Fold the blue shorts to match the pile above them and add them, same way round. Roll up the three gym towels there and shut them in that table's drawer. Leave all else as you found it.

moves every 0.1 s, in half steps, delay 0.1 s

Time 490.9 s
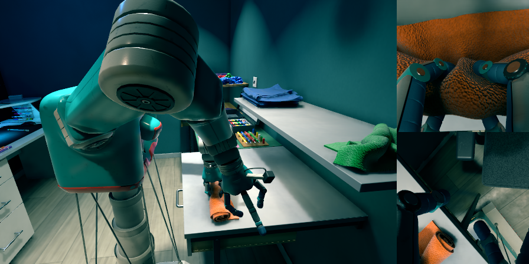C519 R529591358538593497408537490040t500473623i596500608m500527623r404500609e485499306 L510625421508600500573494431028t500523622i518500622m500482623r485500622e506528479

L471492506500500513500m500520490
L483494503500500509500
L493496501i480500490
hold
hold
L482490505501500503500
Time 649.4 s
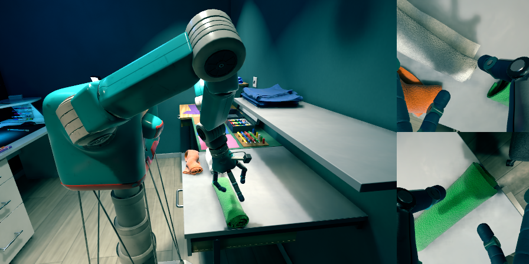C519 R525598396534594502407534486052t500467623i592500612m500533623r409500613e505494347 L519597486528596500596472489047t500530623i593500611m500470623r404500608e490497537

hold
hold
B498500497
R500498500 B493500488
B486500474
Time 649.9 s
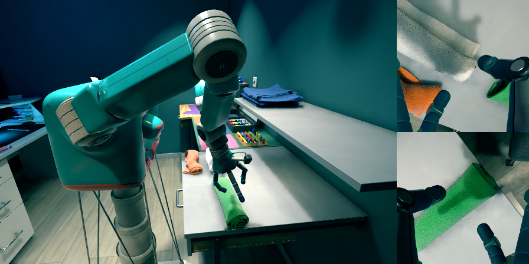C519 R525599396534594502407534486052t500467623i592500612m500533623r409500613e505494347 L519597485527596500596473489047t500530623i593500611m500470623r404500608e490497537

B479500461
R495496497 B473499450
L498498499 B468499438
R498498499 B463498424
L499498497 B460497416
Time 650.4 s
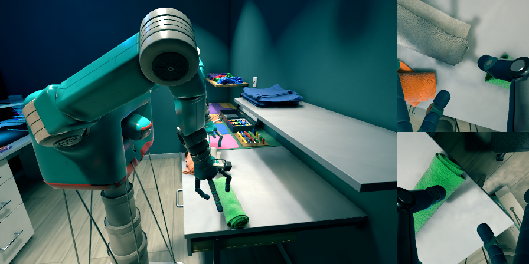C519 R508599385534594497406534498052t500467623i592500612m500533623r409500613e482494339 L513597475527596497593473477047t500530623i593500611m500470623r404500608e491497529

R498496499 B459496406
R498498499500502500500 L501498498 B459496399
B460494400
R500498500 B463493405
B467491411
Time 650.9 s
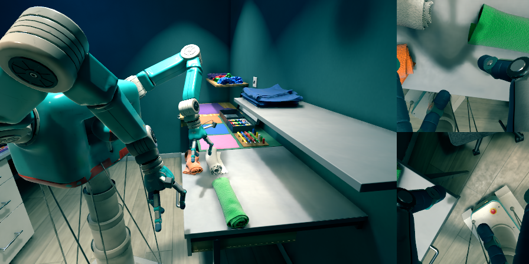C519 R472599369532594489409534522052t500467623i592500612m500533623r409500613e437494331 L500597455526596490585473455047t500530623i593500611m500470623r404500608e492497513

B473489419
B479488429
L502498501 B485487440
R502498501 B493486454
R502498501 B497485472
